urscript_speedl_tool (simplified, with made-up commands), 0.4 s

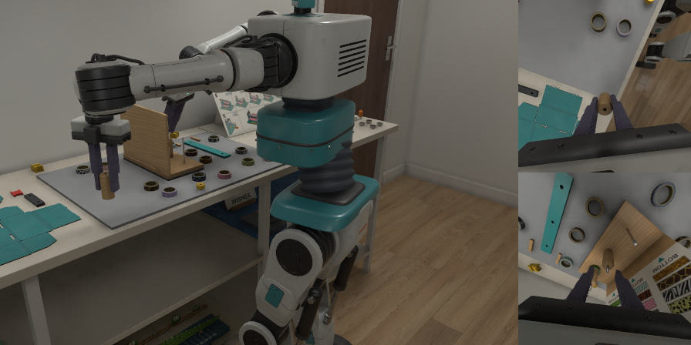R -296 442 1433, -37 92 12, -32 -1 -95, 50. L -366 458 1027, 0 100 0, 97 0 -25, 29. Base. Camera 1359, 1 38 93, 100 -2 0

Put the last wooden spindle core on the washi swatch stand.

right: speedl(in_tool([-0.054, -0.085, -0.048, 0.35, 0.40, 1.10]), a=5)
right: rq_move(144)
left: speedl(in_tool([0.085, 0.012, -0.206, 0.00, 0.00, 0.12]), a=5)
left: rq_move(255)
set_base([0.000, 0.000, 0.000])
